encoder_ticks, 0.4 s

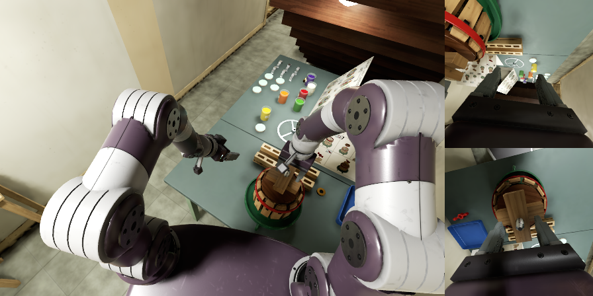R joints -7 15 33 104 1 30 30, 396 -143 320, -2 1 -100, 40 92 0, 64. L joints -3 1 71 89 -56 -29 25, 466 79 294, 52 -42 -74, 62 79 -1, 74. Torso joints 885. Base. Camera 13 14 969, 56 11 -82, 19 -98 0
1963,2214,2418,3233,2058,2385,2395,64,2013,2061,2851,3058,1414,1724,2336,74,885,0,0,2048

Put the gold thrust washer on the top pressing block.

2072,2236,2381,3182,2055,2449,2507,58,2013,2064,2849,3057,1413,1725,2337,74,885,0,0,2048
